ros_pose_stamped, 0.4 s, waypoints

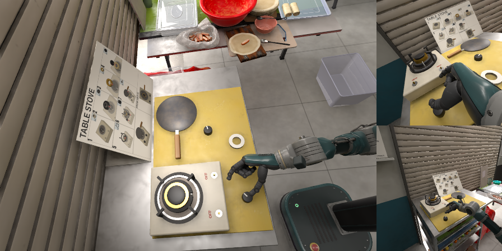R 524 -188 938, 63 54 -56, 66 -75 3, 45, tips 16 6 124, 15 88 125, 6 44 74, -10 40 67, -21 39 59. Base. Camera 638 -76 1622, 1 -47 -88, -97 19 -12
pose: {position: {x: 0.5243, y: -0.1882, z: 0.9380}, orientation: {x: -0.823, y: -0.319, z: -0.444, w: 0.155}}
gripper: {position: 0.0447}
thumb: {thumb_x: 0.0156, thumb_y: 0.0059, thumb_z: 0.1240}
index: {index_x: 0.0146, index_y: 0.0876, index_z: 0.1254}
middle: {middle_x: 0.0063, middle_y: 0.0437, middle_z: 0.0739}
ring: {ring_x: -0.0097, ring_y: 0.0400, ring_z: 0.0665}
little: {little_x: -0.0212, little_y: 0.0387, little_z: 0.0594}
base: {forward: 0.0000, left: 0.0000, turn_left: 0.000}

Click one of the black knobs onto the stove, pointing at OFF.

pose: {position: {x: 0.4851, y: -0.1619, z: 0.9029}, orientation: {x: -0.871, y: -0.247, z: -0.408, w: 0.117}}
gripper: {position: 0.0450}
thumb: {thumb_x: 0.0155, thumb_y: 0.0058, thumb_z: 0.1240}
index: {index_x: 0.0146, index_y: 0.0874, index_z: 0.1254}
middle: {middle_x: 0.0062, middle_y: 0.0432, middle_z: 0.0736}
ring: {ring_x: -0.0098, ring_y: 0.0394, ring_z: 0.0670}
little: {little_x: -0.0211, little_y: 0.0388, little_z: 0.0590}
base: {forward: 0.0000, left: -0.0001, turn_left: 0.000}
